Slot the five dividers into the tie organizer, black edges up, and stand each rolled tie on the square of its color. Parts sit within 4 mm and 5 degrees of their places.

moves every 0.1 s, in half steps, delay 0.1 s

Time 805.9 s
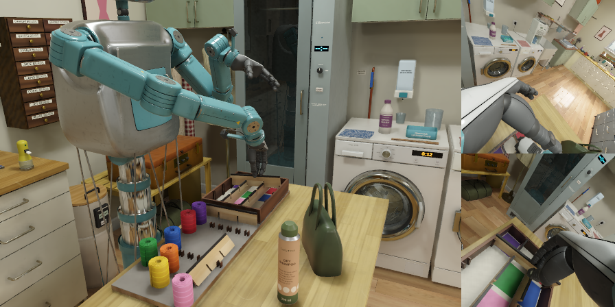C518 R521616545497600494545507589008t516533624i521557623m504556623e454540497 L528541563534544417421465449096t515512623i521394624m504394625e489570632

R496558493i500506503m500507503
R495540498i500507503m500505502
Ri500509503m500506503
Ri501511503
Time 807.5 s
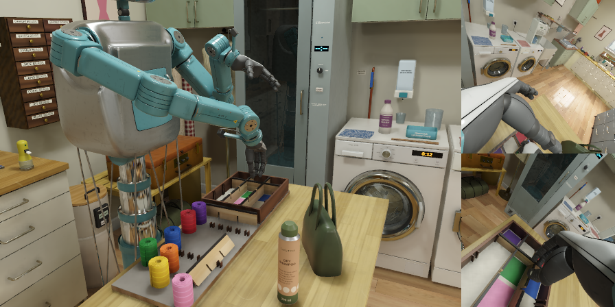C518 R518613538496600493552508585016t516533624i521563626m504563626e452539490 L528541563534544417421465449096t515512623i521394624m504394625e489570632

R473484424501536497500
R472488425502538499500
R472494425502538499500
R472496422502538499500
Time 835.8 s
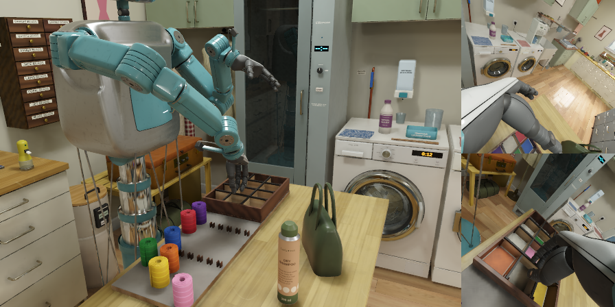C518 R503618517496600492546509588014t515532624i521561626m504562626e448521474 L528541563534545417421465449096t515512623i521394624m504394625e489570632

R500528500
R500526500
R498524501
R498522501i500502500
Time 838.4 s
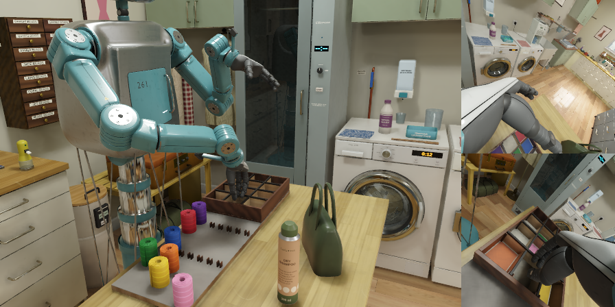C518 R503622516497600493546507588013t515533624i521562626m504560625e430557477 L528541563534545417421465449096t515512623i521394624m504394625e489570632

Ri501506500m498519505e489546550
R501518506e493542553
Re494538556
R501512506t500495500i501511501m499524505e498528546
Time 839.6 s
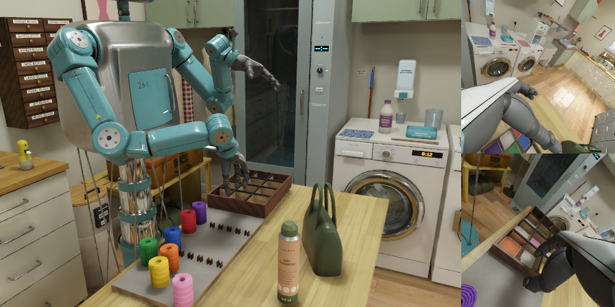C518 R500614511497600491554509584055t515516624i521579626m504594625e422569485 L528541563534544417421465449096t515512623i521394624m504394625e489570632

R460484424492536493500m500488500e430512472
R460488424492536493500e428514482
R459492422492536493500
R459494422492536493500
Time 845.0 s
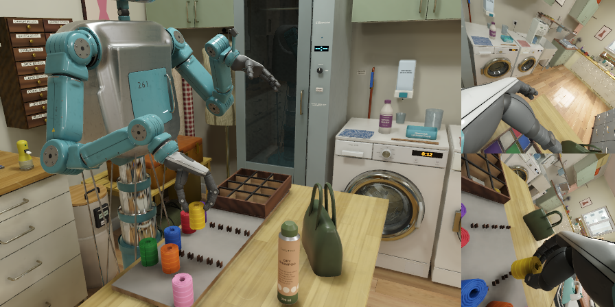C518 R480602459507595468600495507033t515522624i521570625m504570625e387579489 L528541563534545417421465449096t515512623i521394624m504394625e489570632

R566498592502470499500e549504514
R566498592502470499500e553502516
R566500592502472499500e554500518
R566504592500472500500
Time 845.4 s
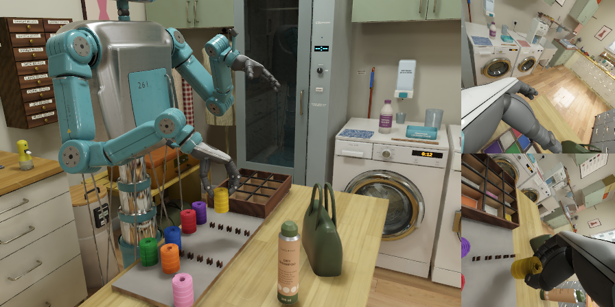C518 R496601481514595471595495531033t515522624i521570625m504570625e400580493 L528541563534545417421465449096t515512623i521394624m504394625e489570632

R566504592500470500500
R566506592502470499500e556484501
R565508591502470499500e555476484
R558512581500474500500e554472478
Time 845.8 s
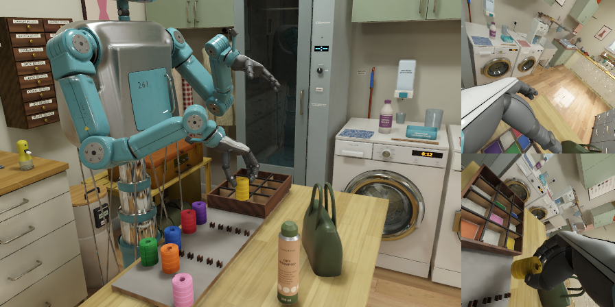C518 R510603501520595475586495551033t515522624i521570625m504570625e413577494 L528541563534545417421465449096t515512623i521394624m504394625e489570632

R551514571500480500500e549474487
R537514553502488499500e538482499
R524512535502494499500
R513508518
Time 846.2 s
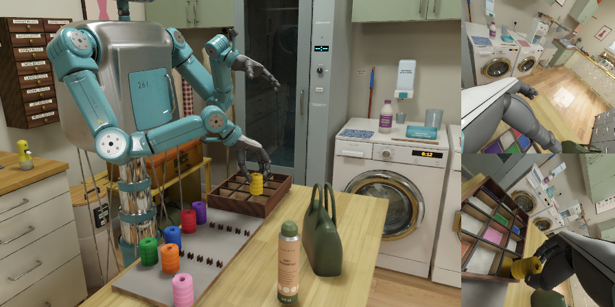C518 R518605512522595477581496559033t515522624i521570625m504570625e421574493 L528541563534545417421465449096t515512623i521394624m504394625e489570632

R505502506
hold
hold
R498516501
R498532501
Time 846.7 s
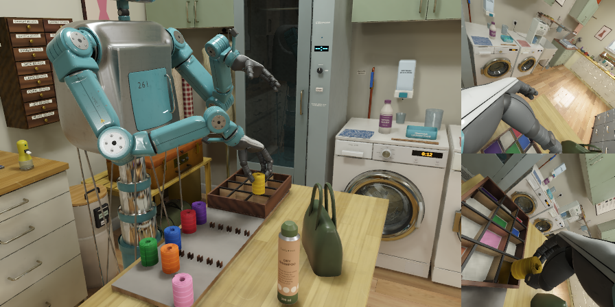C518 R520606514523595477580495559033t515522624i521570625m504570625e422573494 L528541563534545417421465449096t515512623i521394624m504394625e489570632

R498548501
R500554500
R500550500
R498540501
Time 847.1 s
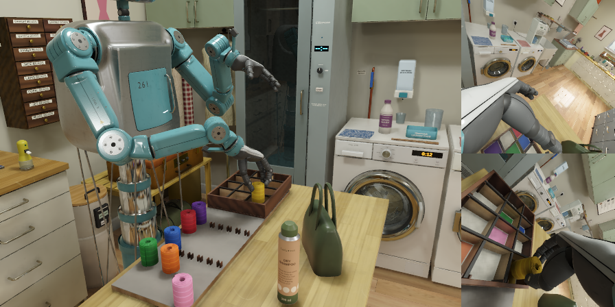C518 R519615514522595477580495559033t515522624i521570625m504570625e421575496 L528541563534545417421465449096t515512623i521394624m504394625e489570632

R500526500
R500514500
R500506500
hold
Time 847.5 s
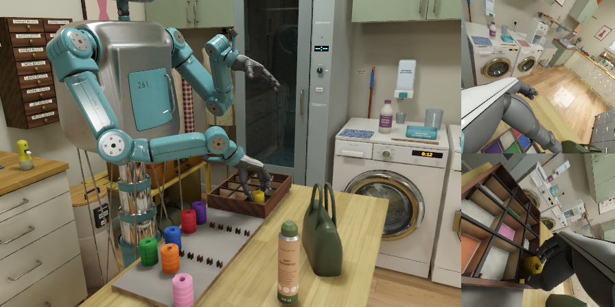C518 R519621514523595477580495559033t515522624i521570625m504570625e420576497 L528541563534545417421465449096t515512623i521394624m504394625e489570632

hold
Rt500507499i500495499m500498500
Rt501500500i500499500m500499500
Rt500499500i500501500m500501500
Rt500499500i500502500m500502500
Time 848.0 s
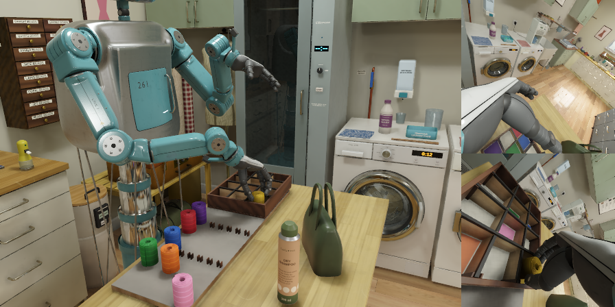C518 R519621514523595477580495559035t515520624i521571625m504570625e420576497 L528541563534545417421465449096t515512623i521394624m504394625e489570632

Rt500499500i500502500m500503500
Rt500498500i500503500m500503500
Rt500496500i500507500m500505500
Rt500495500i500507500
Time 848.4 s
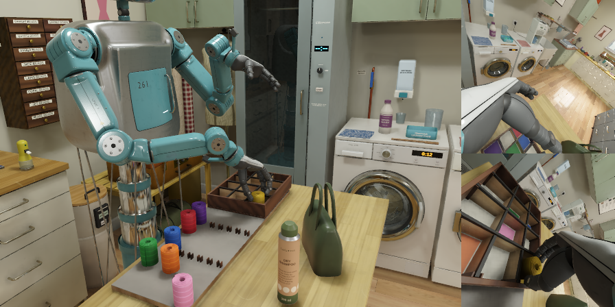C518 R519621514523595477580495559040t515518624i521573625m504574625e420576497 L528541563534545417421465449096t515512623i521394624m504394625e489570632

Ri500508500
Rt500495500i500508500
Rt500494500i500508500m500501500
Ri500508500
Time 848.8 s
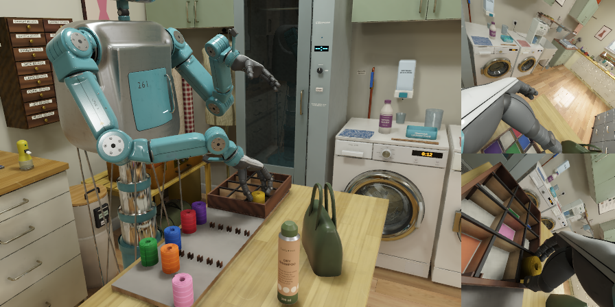C518 R519621514523595477580495559044t515517624i521575625m504577625e420576497 L528541563534545417421465449096t515512623i521394624m504394625e489570632

R500496500t500494500
R500486500i501508501
R501468497i501499500
R500448500t500501500i500496500
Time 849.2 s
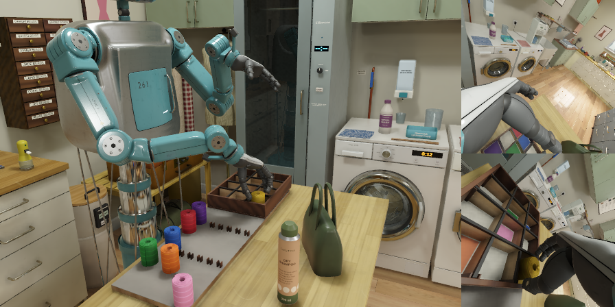C518 R519619514523595477580495559053t515512624i521583625m504578625e420576497 L528541563534545417421465449096t515512623i521394624m504394625e489570632

R500438500t500503500i500495500
R500438500t500504500e510488484
R500454500
R501478502
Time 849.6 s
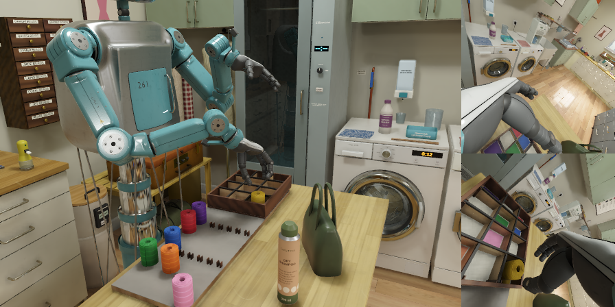C518 R519606514523595477580495559048t515515624i521578625m504578625e422574494 L528541563534544417421465449096t515512623i521394624m504394625e489570632

hold
hold
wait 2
R498502501502498499500
R494504501504496498500
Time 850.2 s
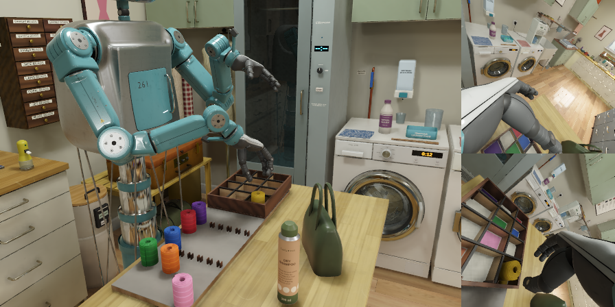C518 R519605514523595477580495559047t515516624i521578625m504578625e422573494 L528541563534545417421465449096t515512623i521394624m504394625e489570632

R492506502505492497500
R487508502507490496500
R484508504509488496500
R479508504513486494500
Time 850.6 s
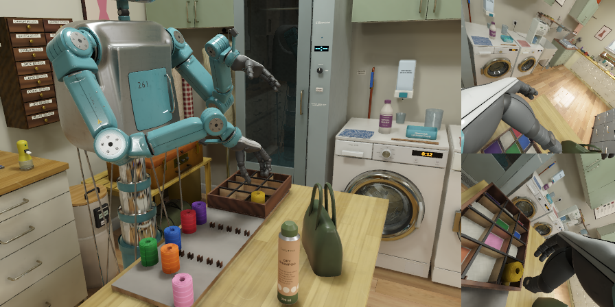C518 R518606515525595482577491563047t515516624i521578625m504578625e419574493 L528541563534545417421465449096t515512623i521394624m504394625e489570632

R477508503515484490500
R476504501516484488500
R473500500517484485500
R470496495518486482500
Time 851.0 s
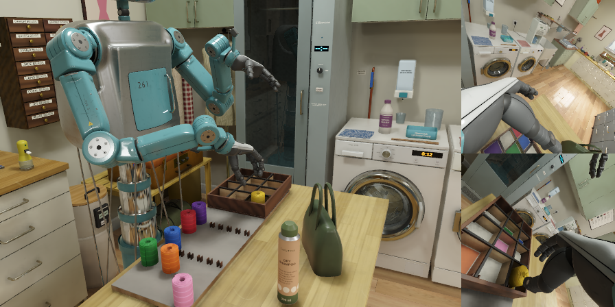C518 R513608516533594495569480570047t515516624i521578625m504578625e413575489 L528541563534545417421465449096t515512623i521394624m504394625e489570632

R470490488519490479500
R470484484520492477500e446500476
R468480476521496474500e444496472
R468476467518502473500e439494472
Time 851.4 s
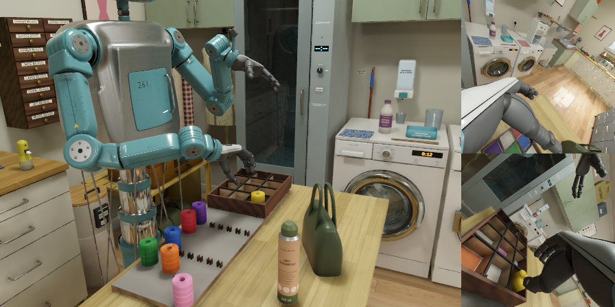C518 R507605514547588511558460571047t515516624i521578625m504578625e402576484 L528541563534545417421465449096t515512623i521394624m504394625e489570632

R470470457518508473500e439490472
R470468448516512474500e439486472
R468468436513518476500e437482473
R468470427509524478500e437478473
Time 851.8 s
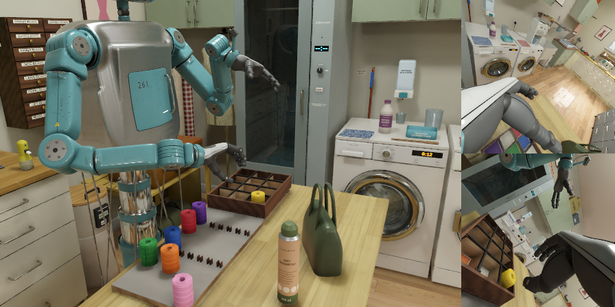C518 R501599506564575518552441562047t515516624i521578625m504578625e389574478 L528541563534545417421465449096t515512623i521394624m504394625e489570632

R468474418508528480500e439472472
R466480414505530487500e442470473
R464486409501534493500e443466475
R459494409500534500500e446462476
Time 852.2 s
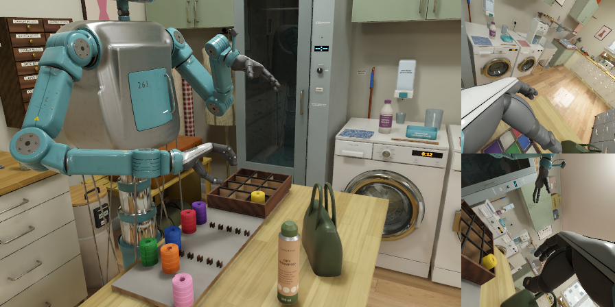C518 R495593488576565508554431548047t515516624i521578625m504578625e376568472 L528541563534544417421465449096t515512623i521394624m504394625e489570632

R457500410498534505500e451460478
R456508415496532511500e455458478
R451516419495530516500e460456478
R448522427493528521500
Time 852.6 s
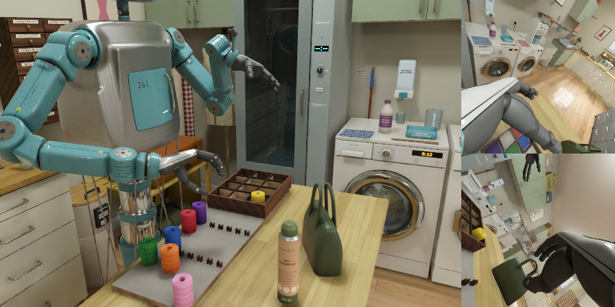C518 R485593468573567488566434534047t515516624i521578625m504578625e365559467 L528541563534544417421465449096t515512623i521394624m504394625e489570632

R446526440494524528500
R446526449495518530500e474452479
R444530459495514531500e479458484
R443532470496510533500e481460485
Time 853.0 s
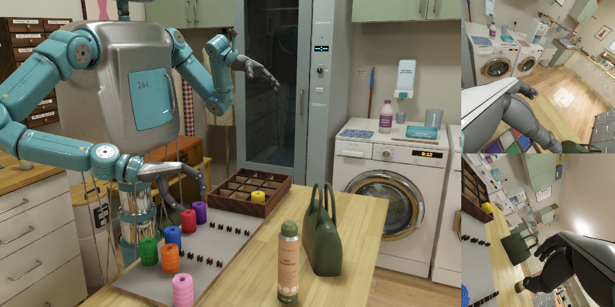C518 R473598454557578473582449524047t515516624i521578625m504578625e359549462 L528541563534544417421465449096t515512623i521394624m504394625e489570632

R445528478496506533500e488460484
R449526487498504532500e490462485
R453524495499500530500e493464486
R456520497500498527500e496470488
